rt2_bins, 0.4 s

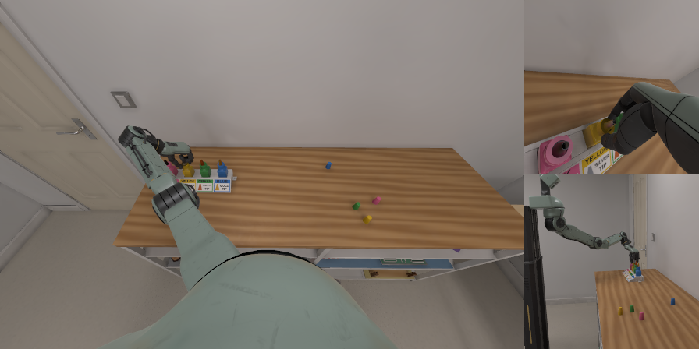R 671 436 125, 0 0 -100, 69 -73 0, 16, tips 17 31 149, 22 79 150, 9 54 84, -14 51 75. Base. Head 5 50. Camera 106 6 758, 64 5 -77, 8 -100 0

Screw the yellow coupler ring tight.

0 128 128 128 128 128 128 203 123 116 130 129 140 130 128 128 128 128 128 128 128 128 128 128 128
